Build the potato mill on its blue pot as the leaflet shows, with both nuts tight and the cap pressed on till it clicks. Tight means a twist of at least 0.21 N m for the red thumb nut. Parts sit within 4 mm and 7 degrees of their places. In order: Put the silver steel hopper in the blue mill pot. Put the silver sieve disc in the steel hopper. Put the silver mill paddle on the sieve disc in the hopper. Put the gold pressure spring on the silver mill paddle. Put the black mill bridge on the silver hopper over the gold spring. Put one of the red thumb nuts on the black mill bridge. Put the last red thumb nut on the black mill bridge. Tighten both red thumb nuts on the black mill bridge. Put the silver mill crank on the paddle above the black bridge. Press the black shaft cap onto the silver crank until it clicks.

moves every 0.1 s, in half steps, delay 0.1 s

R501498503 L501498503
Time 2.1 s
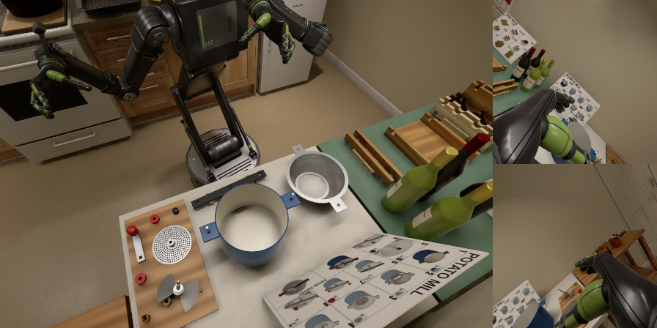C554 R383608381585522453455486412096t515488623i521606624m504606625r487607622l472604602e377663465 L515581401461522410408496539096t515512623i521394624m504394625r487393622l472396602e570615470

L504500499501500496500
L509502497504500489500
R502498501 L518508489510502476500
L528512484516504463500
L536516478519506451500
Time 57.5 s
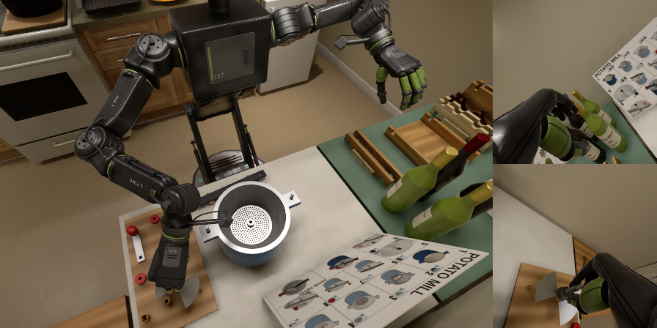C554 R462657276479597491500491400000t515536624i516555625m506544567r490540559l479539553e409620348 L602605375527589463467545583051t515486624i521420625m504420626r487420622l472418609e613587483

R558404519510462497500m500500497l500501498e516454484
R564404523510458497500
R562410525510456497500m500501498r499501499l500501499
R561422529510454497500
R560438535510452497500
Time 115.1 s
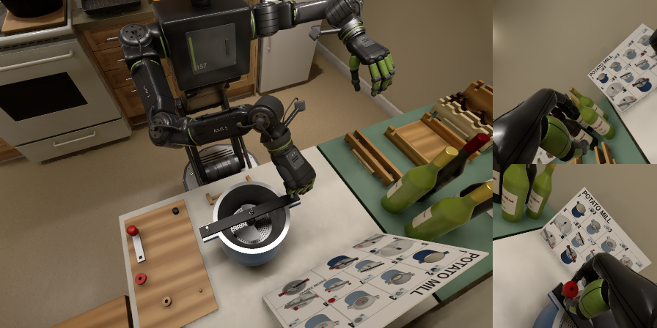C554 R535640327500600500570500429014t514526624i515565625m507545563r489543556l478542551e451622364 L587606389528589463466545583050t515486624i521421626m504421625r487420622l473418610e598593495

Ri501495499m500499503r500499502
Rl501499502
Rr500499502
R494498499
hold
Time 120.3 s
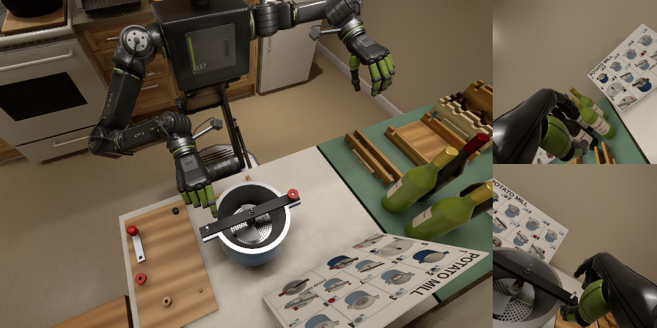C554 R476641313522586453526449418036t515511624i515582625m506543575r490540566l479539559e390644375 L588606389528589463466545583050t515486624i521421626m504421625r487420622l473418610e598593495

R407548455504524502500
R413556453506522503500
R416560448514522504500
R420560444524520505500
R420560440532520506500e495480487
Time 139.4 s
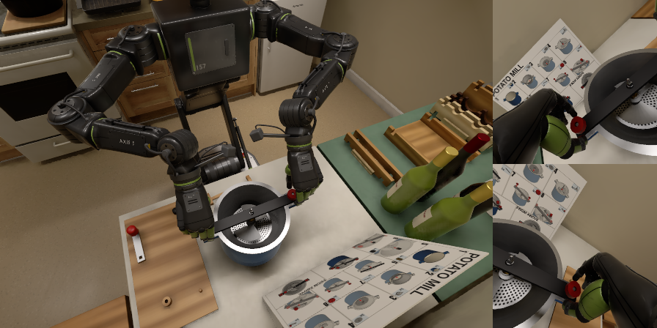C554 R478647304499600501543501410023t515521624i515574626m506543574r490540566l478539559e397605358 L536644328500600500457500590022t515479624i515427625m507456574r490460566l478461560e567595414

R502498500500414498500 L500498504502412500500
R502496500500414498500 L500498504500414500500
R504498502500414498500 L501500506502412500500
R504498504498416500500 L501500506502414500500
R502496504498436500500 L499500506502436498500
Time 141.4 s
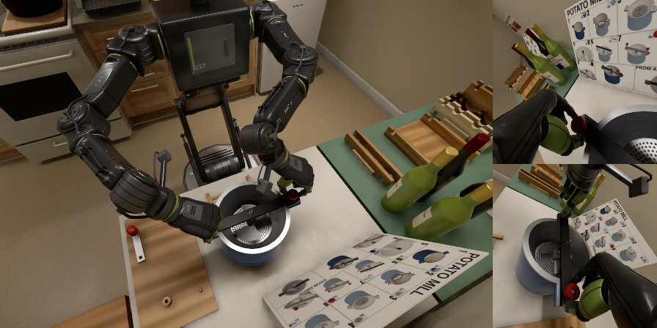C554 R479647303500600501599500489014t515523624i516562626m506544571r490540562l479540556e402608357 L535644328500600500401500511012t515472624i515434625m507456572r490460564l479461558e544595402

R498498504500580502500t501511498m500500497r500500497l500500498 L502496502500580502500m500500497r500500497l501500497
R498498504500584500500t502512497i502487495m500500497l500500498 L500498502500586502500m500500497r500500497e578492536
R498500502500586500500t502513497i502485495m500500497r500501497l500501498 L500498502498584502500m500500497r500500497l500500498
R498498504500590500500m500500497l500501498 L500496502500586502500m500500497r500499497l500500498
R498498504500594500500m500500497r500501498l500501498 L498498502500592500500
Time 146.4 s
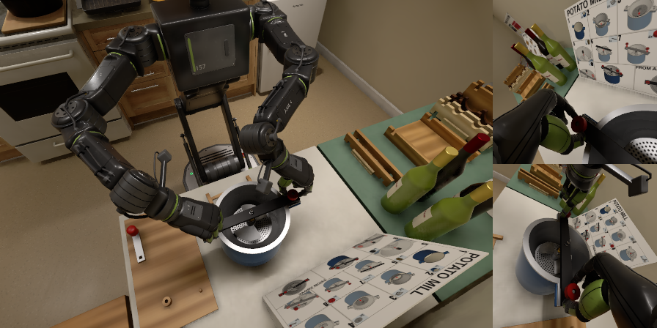C554 R479647303500600501600500490016t515523624i515563626m507544574r490540566l478539560e403605356 L535644328500600500400500510013t515472625i515433625m506456574r490460566l479461559e542596402

Rt501513497i502489496m500500497r500500497l501500497 Lt501488496m500500497l501500497
Rt501513497i502488496 Lm500500497r500500497
Rt501514497i502487496m500500497r500500497l501500497 Li502514496m500500497r500500497l501500498
Rt501513497m500500497r500500497l501501497 Lm500500497l500500498
Rm500500497 Lm500500497r500500497l500500498
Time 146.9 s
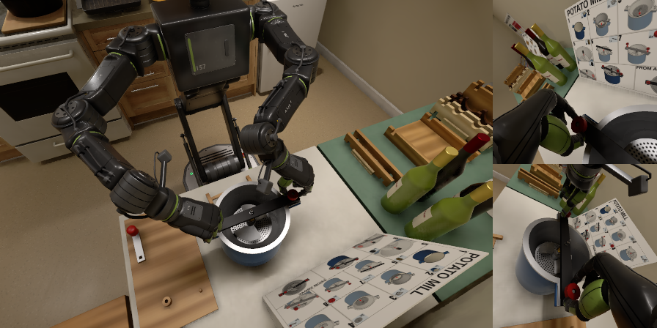C554 R478647303500600501600500490013t515525624i515562625m507544570r491540562l479539556e403605356 L536645328500600500400500510012t515472624i515434626m506456568r491460561l479461555e542596402

Rm500500497r499500497l500500498
R500496502500522500500m500500497l500500498 L500496502500522500500m500500497r499500497l500499498
R500498502500554502500m500500497r500501497l500500498 L500496502500554500500
R500498504500576502500 L500496502498576502500m500500497r500499498l500499498
R498498504500582500500i502488496m500500497r500501498l500501499 L500496502498582502500
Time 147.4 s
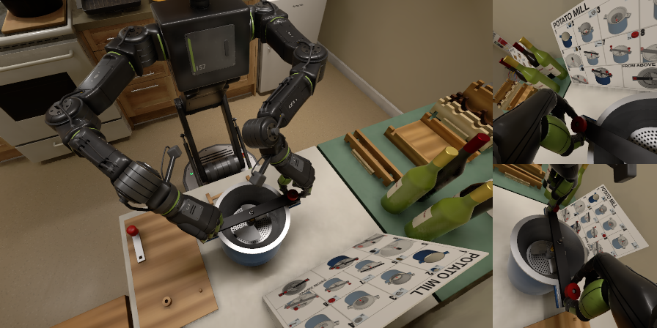C554 R479647303499600501591501458013t514525624i515563625m507544565r490541558l479540552e397603358 L536644328501600500409500542012t515472624i515434626m506456564r490460557l479460552e553596406

R498498502500584498500 L500498502500582502500
R498498502500586500500 L498498502500584502500m500499499r499499499l500499499e566502538
R498498504500590500500m500501499r499501499l500501499e525488491 L498496502500588502500
R498498504500594500500 L498498502498594502500e557510543
R497498506500594502500 L498496504498592502500r500498499
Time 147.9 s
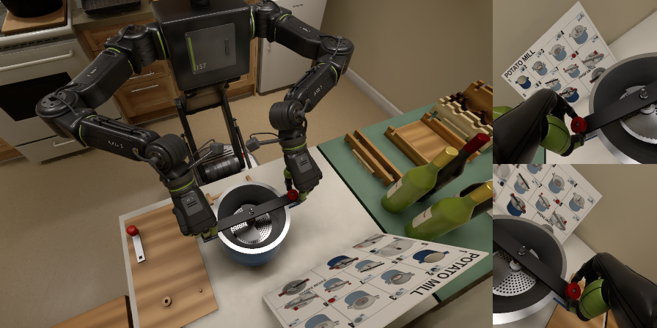C554 R478647303501600500532500405013t514527624i515565625m507545562r490542556l478541551e399600357 L536645328500600500469500595012t515472624i515434626m506455562r490458556l478458551e570597417

R497498506500590502500t503510498r500501499e544498489 L496496503500588502500e529508524
R497500506500586502500 L496498502500584502500
R497500506502586502500 L496496504498584502500
R497500508504584500500 L496498504498584502500
R497500508504584500500 L496498504500582500500
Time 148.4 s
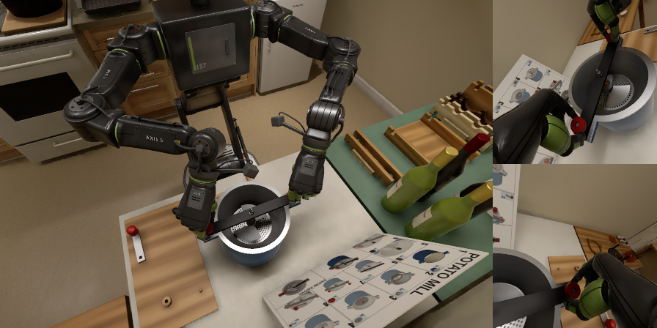C554 R478647303501600499453500412013t516527624i516565625m507545562r490543556l478542551e417600354 L536645327500600499547500588013t514472624i515434626m506455562r490457555l478458550e574602420

R499500508502586502500e592498503 L495498505502584500500
R499500510502580502500t500507498i501489497 L495500505502580500500t501491498i502511497
R499500510502550502500t500502499i500496499e560486507 L495498507500550500500t500497499i500504499e453502468
Rt500499500i500501500 L497498508500520500500t500501500i500499500e477496487
Rt500497500i500503500 Lt501502500i500496500
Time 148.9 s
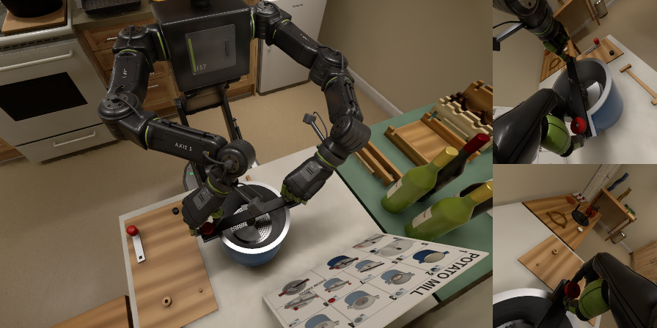C554 R478647303500600498414499449014t516526624i515566625m507545562r490543556l478542551e433597355 L535644327500600500586501552014t514474624i515434625m506455562r490457555l478458550e564604412

R501500508t499495500i500505500 Lt501504500i500494500
Ri500506500m500499505r500500503l500499504 Lt501506500i500494500m500501505r500502504l500501504
Ri500506500m500498507r500499503l500499503 Lt500504500m500502507l500501503
Ri500502500m499499508r500498507l501498506 Lm500501508r500502507l501502505
R500498504500494500500m499500506r500499503l500499503 L500498502500494500500m500500506r500500504l500500503
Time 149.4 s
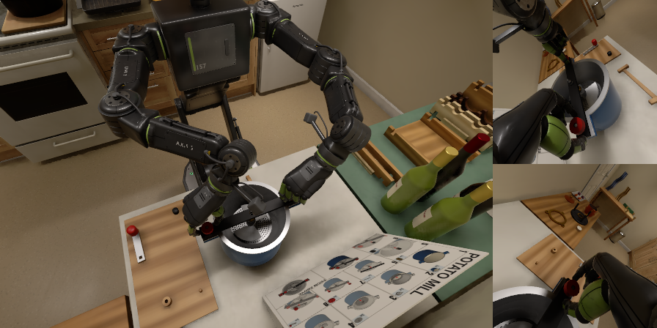C554 R478647304500600499414499448022t516521624i515574625m507543569r490541560l478540555e433597356 L535645328500600500586500552023t515479624i515427626m506457569r490459560l478460554e564604412

R500496504500464500500m500500504r500500502l500500503 L500498502500464500500m500500504r500500504l500500503
R498496502500434500500r500500502l500500502 L500498504500432500500i500501500l500500503
R496496502500418500500m500500502 L499496506498418500500m500500502r500500502l500500502
R498496502500416500500r500500502 L500494504498416500500r500500502
R500496500500418498500r500500502l501500501e427494503 L498496502500418502500l501500501
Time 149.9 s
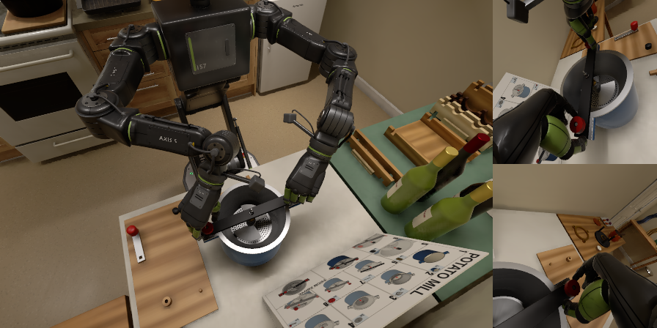C554 R478647304500600500456500410022t516521624i515573625m506543574r490541564l478539558e417597354 L535645328501600500544500590023t515480624i515427626m506457574r490459565l478460558e574602420

R500498500500416498500r500500502 L498498502500416502500r500501501
R500498502498416500500 L500498504502414500500l501501501
R500496502498416500500r500499501 L500496502502414500500
R500498502500412500500e444502513 L500498502500412500500
R502498502500408498500 L500498502500408500500
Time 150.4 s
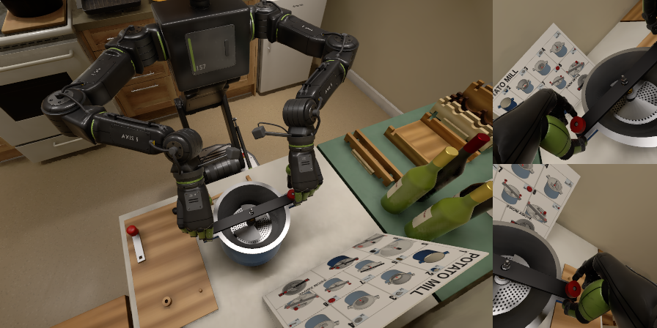C554 R478647304499600500534500406022t516521624i515573625m506543574r490540566l479539559e399597357 L535645328500600500467500594023t515480624i515427626m506457574r490460566l479461560e570596416

R502496502500412498500e471504507 L500498504500410500500e437486456
R500496500500418498500 L500498504502416500500
R502496500500420500500 L502498504502420500500
R502498502500418500500 L501500506502418500500
R504496504500416500500 L501500506502416498500
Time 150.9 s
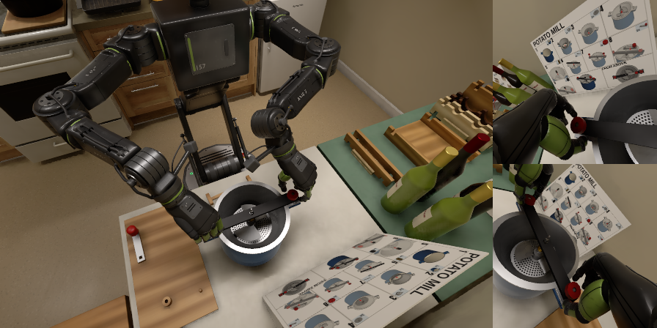C554 R478647303500600501590501457022t516521624i515573625m506543574r490540566l479539559e397601358 L536644328500600499409500542023t515480624i515427626m506457574r490460566l479461560e553595406

R504496504498426498500e548528488 L499500506502426498500
R502498504498458498500 L497500506500458500500
L499498506
R502496504500498500500
Rt500503501i500495500 Lt500496501i500506500
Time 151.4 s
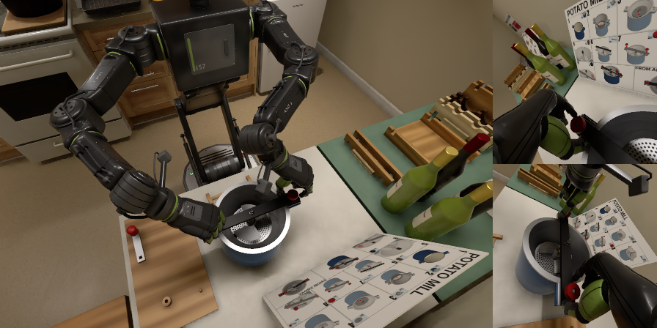C554 R478647303501600500600499490022t516521624i515573625m506543574r490540566l479539559e403604356 L535645328500600500400500509023t515480624i515427626m506457574r490460566l479461560e542596402

hold
Rt500504500i500495500 Lt500496500i500506500
Rt499502500i499495500 Lt500494500i500506500
Rt499500500i500495500 Li500501500
Ri500494500 Lt500495500
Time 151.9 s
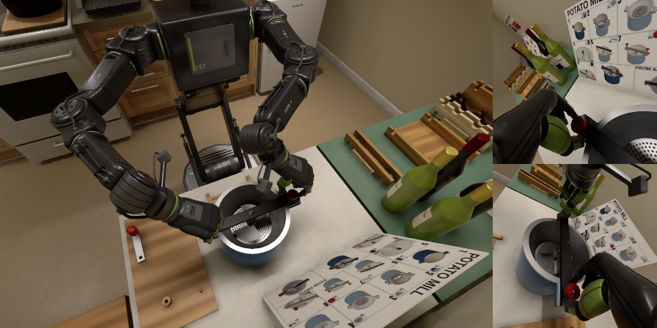C554 R478647303501600501600499490016t515523625i515565626m506543574r490540566l479539559e403604356 L535644328500600500400500510014t515473625i515432626m506457574r490460566l479461560e542596402

Ri501494500 Lt500497499i501507498
Rt500505499i500496499 Lt501493498i502513497m500500498r500500498l500500499
Rt500510498i501493497m500500498r500501498l500500499 Lt501489497i502517496m500500497r500500497l500500497
Rt501515497i502489496m500500497r500500497l500500497 Lt501487497m500500497r500500497l501500497
R500498504500510502500i502488496m500500497r500500497 L500498504500510500500m500500497r500500497
R500498502500542502500m500500497r500500497l501501497 L500498502500540500500m500500497r500500497l501499498
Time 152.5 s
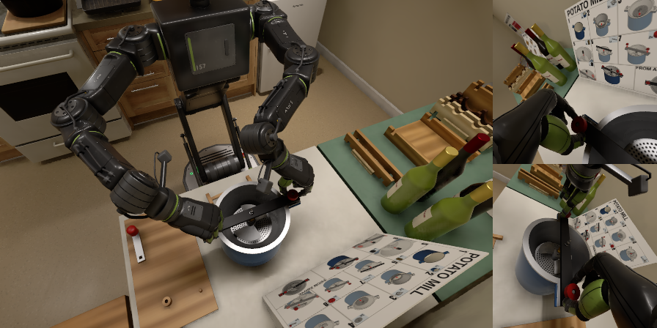C554 R479647303501600501599500489013t516525624i516563625m506544572r490540564l479540557e402604357 L536645328500600500401500511012t515472624i515434626m507457571r490460563l479461557e543596402

R500498502500570500500t501514497i502487496m500500497r500500497 L500498502500568500500m500500497r500500497l500500498e569486526
R500498504500580500500m500500497r500500497l501501498 L500498502500582502500m500500497r500500497l500500498
R498498504500582500500m500500497r500500497l500500498 L500498502500584502500t500492498i502512497m500500497r500500497l500500498
R498498502500584500500 L500498502500582502500t499496499i501509498m500500497r500499498l500499498
R498498504500588500500t504512497m500500497r500501497l500500498e515498494 L498498502500584502500m500499498
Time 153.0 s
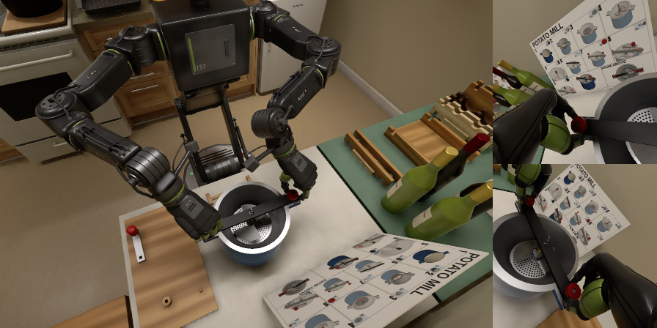C554 R479647303500600500567500426012t513526624i516564625m506544567r490540559l479540553e395600358 L536645328500600500433500575012t515472625i515434626m507456566r490460558l479460553e563594411

R498500504500592500500 L498498502498588502500t500494499r499498500e558506541
R498500504502592500500t504511497i501486496m500500497l500501498 L498498504498592502500t501492498i502511497r499498499l500499500
R497498506502590500500 L498496504498590500500t501491498i502512497m500500499l500499499e535510526
R497500506502588500500m500501498r500501499 L498498502498586500500t501490497i502515496r500499498
R497500506502586502500 L498498502500582502500t501489497i503516496m500499499
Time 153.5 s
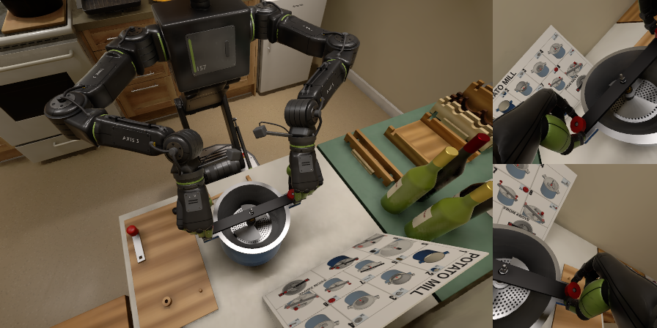C554 R478647303501600500499500400012t515527624i515565626m506544564r490541557l478541551e407599355 L536645328501600500502500600012t515472624i515433626m507456564r490458557l478459552e574597420

R497500508502582502500 L498498504500580502500t501490497i502514496m500499499
R497500508502580502500r499502499 L498498504498580500500t501488497i502515496l500500499
R497500510504584500500 L498498504500582500500
R499500510504584500500 L498498504500584500500
R501502510504570502500t500506499i501492498r500499500e580492507 L497500506500570500500t501493498i501508498
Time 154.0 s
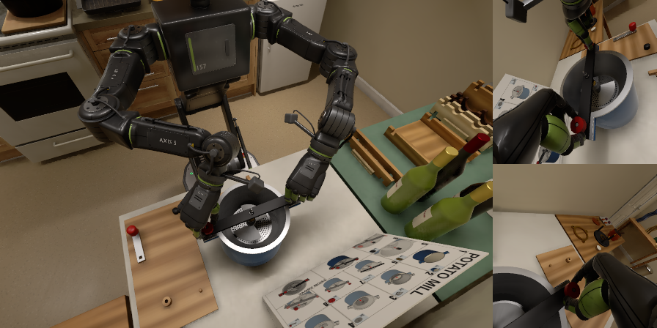C554 R478647303501600499429500430013t517527624i515565626m506545563r490543556l478542551e428600355 L535645327500600500570500571013t515472624i515434626m507455563r490457556l478459551e568604415

R501500510502536502500t499501500i500499500 L497498508500536500500t500499500i500501500
R501500510502510500500t500498500i500502500 Lt500502500i500498500
Rt500496500i500504500 Lt500503500i500496500
Rt499493500i500508499m500500502r500499502l500499501 Lt501507500i500491500m500500502r500501502l500500501
Rt499496500m500499506r501497503l500499504 L502498502498500500500i500493500m500501505r500500504l501502505
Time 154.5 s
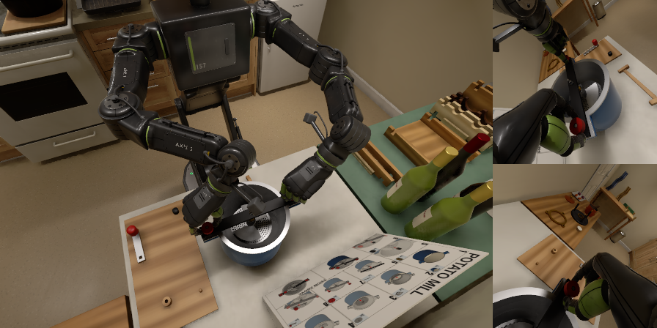C554 R478647304500600499414500448018t517524624i515569626m506545563r490542556l478541551e433599355 L535645328500600500585500552018t514476624i515431626m507455563r490457556l478459551e564604412

Rt499498500i500504500r500499506l500499503 Lt500503500i500497499m500500506r500501503l500501504
Rt499500500i501500500m500500506l501499505 L500500502m499500506r500502506l501502504
R500498502500484500500i500499500m500500506r500500503l500500503 L500498502500484498500t500499500i500501500m499501505r500501505l501502503
R498496502500452500500r500500502l500500503 L500496502500452498500m500501504r500501505l501501503
R496496502500426500500i500499500r500500502 L502496504500424500500i500501500m500501503r500500502e552488538
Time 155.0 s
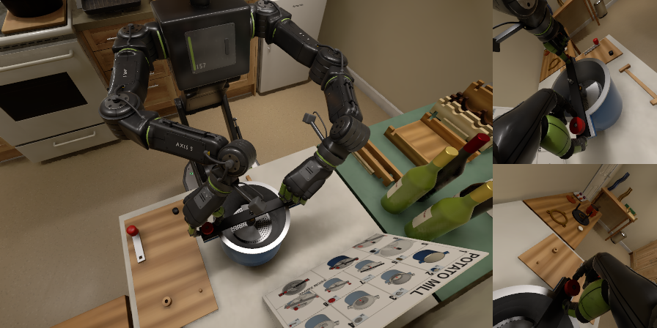C554 R478648304500600500420500440023t515521624i515574625m506544572r490540562l478540557e429599355 L535645328500600500580500560023t515480624i515426626m506456572r490460564l479462557e568604415

R498496504498418500500m500500501r500500502e422492497 L500496504500418502500r500500502l500500501
R500496504498418500500r500500502l501500501 L498496504500420502500r500500501l500500501
R500496500500420500500r500500502 L498496502500420500500
R500498500500418500500 L500498502500416500500l500499501e496496496
R500498500500414500500l500499501 L500498502500414500500
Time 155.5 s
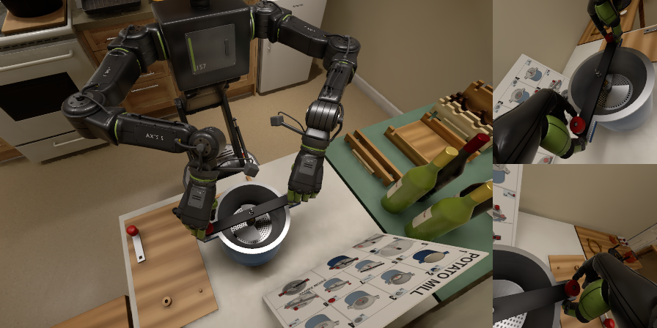C554 R478647304499600500483500401022t515521624i515573625m507544574r490540565l479540559e408598355 L536645328501600500517500598022t515479624i515427625m506457574r490460566l479462559e574598420

R500498502500410498500 L500498502500410502500
R500498502500410498500 L498498504500408500500
R500496502500410498500e463496510 L500498504502408500500e441486457
R502496502500414498500 L500498504502412500500
R502496500500418498500 L502498504502418498500
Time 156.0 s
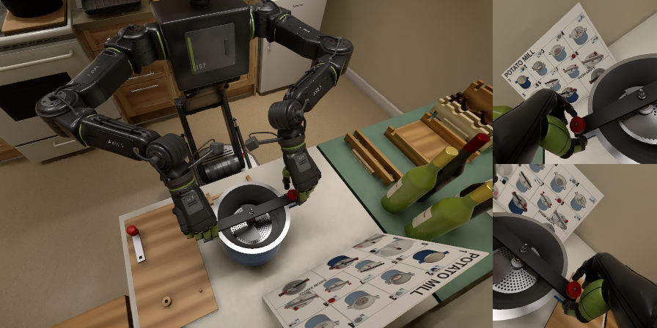C554 R478647303499600500562501421022t515521624i515573625m507544574r490540566l478539560e395599358 L535645328500600500438500579022t515479624i515427625m506457574r490460566l478461560e563596411

R504498502500420500500 L502498504502418498500
R504498502498418500500 L502500504502416500500
R502496502498418498500 L499500506502418500500
R502496504498438498500 L497500508500440500500
L497498508500472498500
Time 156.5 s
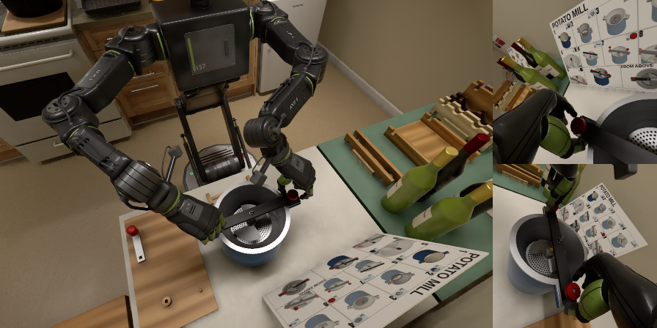C554 R478647303501600500599500484022t515521624i515573625m507544574r490540566l478539560e402604357 L535645328500600500401500516022t515479624i515427625m506457574r490460566l478461560e543598402

R502496504500494500500 Le484496496
Rt500501500i500499500 Lt500499500i500501500
Rt500505500i500495500 Lt500495500i500505500
hold
Rt500504500i500495500 Lt500495500i500505500
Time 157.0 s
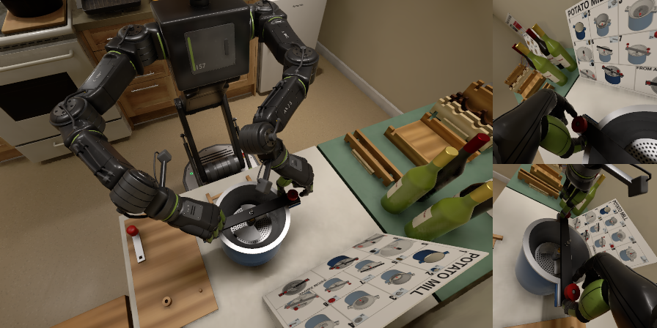C554 R478647303501600501600499490019t516523624i515570625m507544574r490540566l478539560e403604356 L535645328501600500400501509018t515476624i515430625m506457574r490460566l478461560e541597402

Rt500499500i500495500 Lt500496500i500505500
Rt499498500i499495500 Lt500496500i500501500
Ri500495500 Lt500496500
Rt500503499i500498499 Lt500497499i500506499
Rt500508499i501494498m500500499r500500499l500500499 Lt500492498i501511498m500500498r500500498l501500498
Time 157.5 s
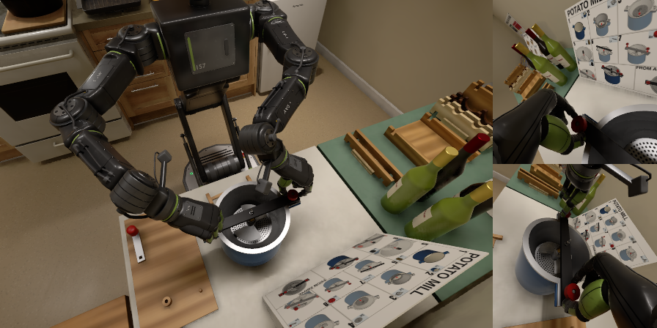C554 R479647303501600501600499490015t515524624i515564625m507544574r490540566l478539559e403604356 L535645328501600500400501509012t515472624i515433626m506457573r490460566l479461559e541597402

Rt500508499i501494498m500500497r500500497l501500497 Lt501488496i502515496m500500497r500500497
Lm500500497r500500497l501500497
Rt500507498i501493498m500500497r500500497l501501497 Lt501487497i502515496m500500497r500500497
Rm500500497r500500497 Lm500500497r500500497l501500498
Rt500508498m500500497r500500497l500500498 Lm500500497r500500497l500500498
Rt500508499i501492498m500500497r500500497l500500498
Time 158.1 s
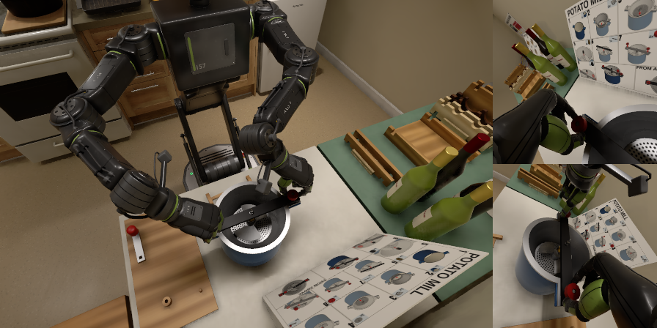C554 R478647303501600501600499490014t515524624i515564625m507544569r490540561l479540555e403604356 L535645328501600500400501509011t515471624i515434625m506457568r490460561l479461555e541597402

Rm500500497r500500497l500500498 Lm500500497r500500497l500500498
Rm500500497l500501498
Rt500509498m500500497r500501498l500501498 Lt501491498i502510498m500500497r500499497l500499498
Ri501491498m500500497 Lt501495499i501507499m500499498r500499499
R500498502m500501498l500501499 Lm500499499r500498500l500499499
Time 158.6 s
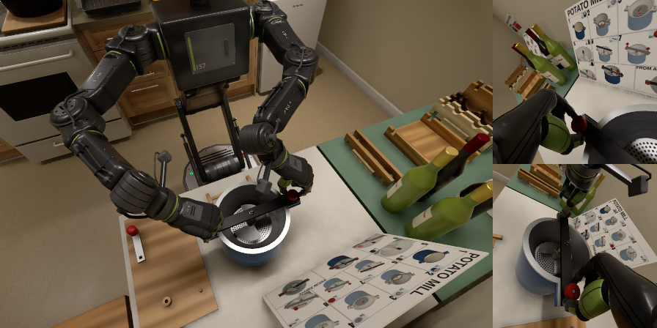C554 R478647303501600501599499490014t515525624i515564625m507544564r491541557l478541552e403604356 L535645328501600500400501509012t515472624i515433626m506456564r490459557l479460552e541597402

Rt500509498r499501499l500501499 Li501508498m500499501l500499500
R500498502500500502500
Ri502490497r500501499
R500498502500508500500t500510498i502489497r500502499 L502498502500508502500
R500498502500538500500 L502498502500538502500
R500498502500568500500 L502498502500568500500
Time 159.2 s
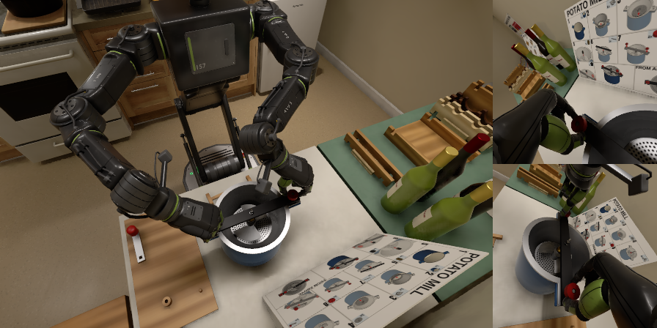C554 R478647303500600501599500484014t515525624i516564625m507545563r490543556l478542551e400603357 L535645328500600500401500515013t515472625i515433626m506455565r490458558l478459552e546597403

R500498502500580500500t501511497i501488496 L502498502498580500500e579492532
R498498502500582500500t502512497 L500498500498582502500
R498498504500584500500t503512497 L500498500500582502500
R498498502500586500500t503511498 L500498502500584500500
R498498504500590500500 L500498502500590500500e560510541
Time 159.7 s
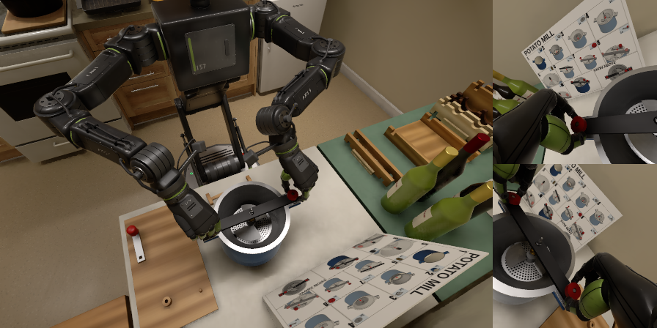C554 R478647303501600500562500422013t514527624i515565625m507545563r490543556l478542551e396599358 L536645328500600500438500578013t516472625i515433626m506455565r490458558l478459552e566597413

R498498504500592500500e550496486 L500498502498592502500
R498498504500592502500 L498498502498590502500t499494498m500500501l501500501
R497500506502588502500 L498498502498586502500t499493498
R497500506502586500500 L498498502500584500500e509506507
R497500506502584500500 L498498502498582500500
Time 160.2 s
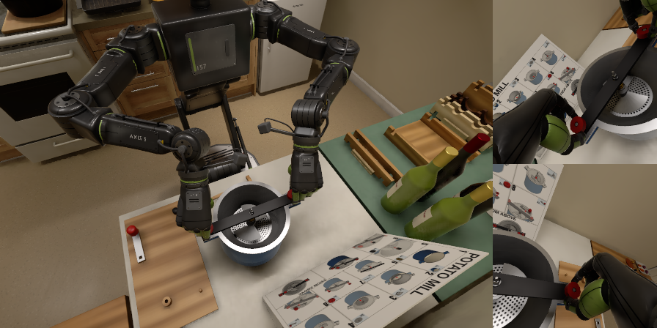C554 R478647303501600500484500401013t515527624i515565625m507545563r490543556l478542551e411598355 L535645328500600500516500599013t514472624i515433625m506456566r490458558l479459553e575600420

R497500508502584502500 L498498502498582500500t501492498i502509498m500500499
R497500508502584502500 L498498504500584500500t501490498i502510498r499499499l500500499
R499500508504584500500 L498500504500584500500t501489497i502511497m500500498r499499498l500500498
R499500508504570500500t500505499i501493499 L497500506500570500500t500494499i500506499m500500499r500500499l500500499
R499500510502536500500t500501500i500499500e545488507 L495498505498538500500t499500500i500501500m500500501r501501501l500500501e463502475
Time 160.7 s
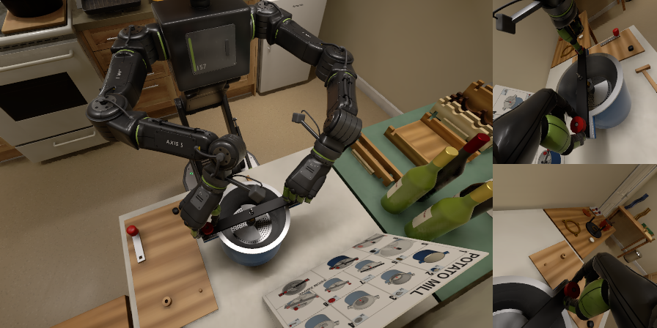C554 R478647303501600499420500440013t516527624i515565625m507545563r490543556l478542551e432600355 L535645327500600500580500560012t515472624i515434625m507456564r490457557l479459552e565605413

Rt500498500i500502500 Lt500502500i500498500
R499500508502502500500t500496500i500504500 Lt500504500i500495500r500500501
Rt499494500i500506500m500499502r500499502l500499501 Lt501506500i500493500m500500502r500500502l500500501
Rt499496500m500499506r500498504l500498504 Li500495500m500502504l500500502
Rr500497505l501497504 Li500498500m500500506r499500502l501502505
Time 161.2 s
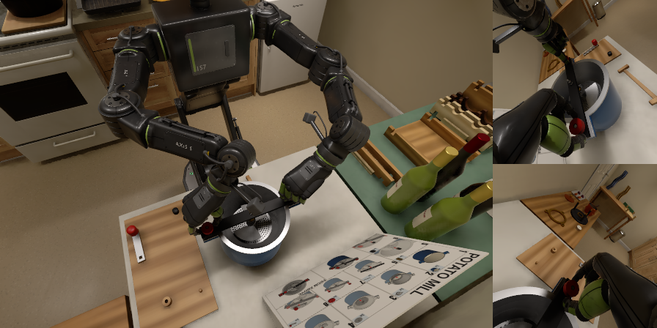C554 R478647304500600500414500449021t516522624i515571626m507544564r490542557l478541552e433598356 L535645328500600500586500552021t515478625i515428626m507456566r491458559l478459554e564605412

Rm499500506r500499506l501499505 Lt500501500m500500506r499500502
Rm499500506 L500498504
Rr500500504l500500503 Lr500500502l500500502
Rm500500502 Lm500500501r500500502
Rm500500501r500500502l500500502 Lr500500502
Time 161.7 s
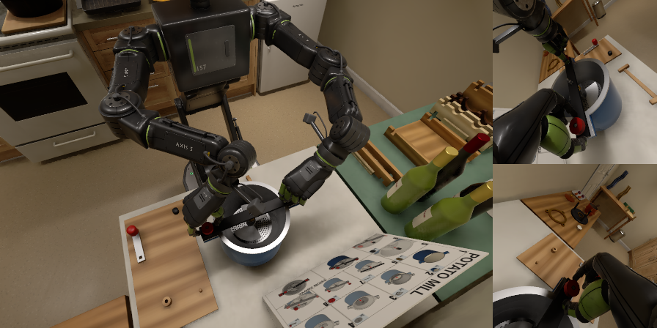C554 R478648304500600500414500449023t515521624i515573626m506544573r490540565l478539559e433598356 L535645328500600500585500552023t515480624i515427626m507457573r490458564l479461559e564605412

Rr500500501 Lm500500501r500500502
R500496502500484500500 L500498502500484500500
R500496502498450500500 L500496502500452500500r500501501
R498496502498424500500 L502496502500426500500r500501501e548488536
R496496502500418500500 L500494502500418500500
R496496502500418500500 L498494502500416502500
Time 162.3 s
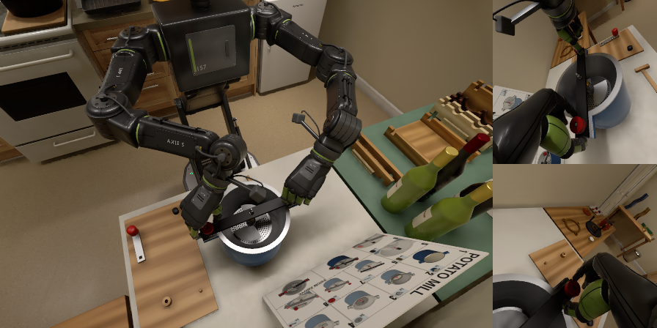C554 R478647303500600500441500419022t515521624i515573626m506543574r490540566l478539560e420596354 L536645328501600500559500581023t515480624i515427626m507457574r490459565l479461559e573602419

R498500502500416500500 L498502502500416502500
R498498500498412500500e424502509 L498498502500414500500e495494493
R498498500500410498500 L500498502500410500500
R500496500500408498500 L500498502500406500500
R500496500500408498500e450498514 L500496500500406500500
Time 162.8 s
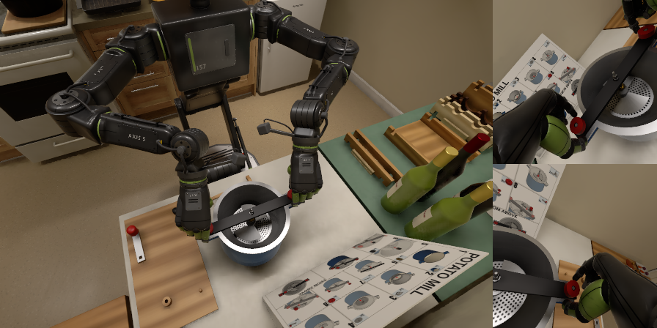C554 R477648303500600501519501402022t515521624i515573626m506543574r490540566l478539560e400598357 L536645328500600500482500598023t515480624i515427626m507457574r490459566l479461559e571599417

R500498500500410500500 L500498502502408500500
R502496500498416498500 L502498504502414500500
R504496500500418498500 L502498504502418500500
R502496500500420500500e506514497 L502500504502420500500e422496459
R502496502498418500500 L501500506502418498500
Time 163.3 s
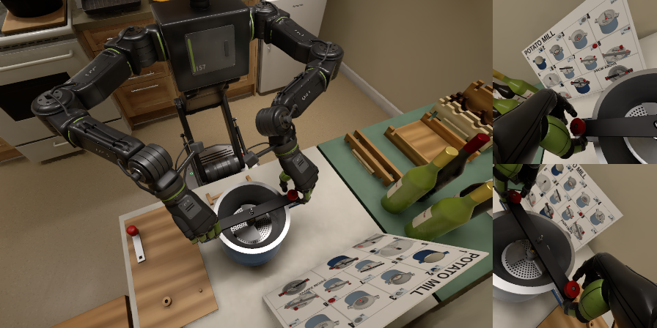C554 R477648303500600501584501445022t515521624i515573626m506543574r490540566l478539560e396600358 L536645327500600499417500555023t515480624i515427626m507457574r490459566l479461559e554598406

R504496502498418498500e550530486 L501498506502418498500
R504498502500444498500 L499500506502446500500
L499498506500478500500
hold
R501496506t500503500i500495500 Lt500496500i500505500
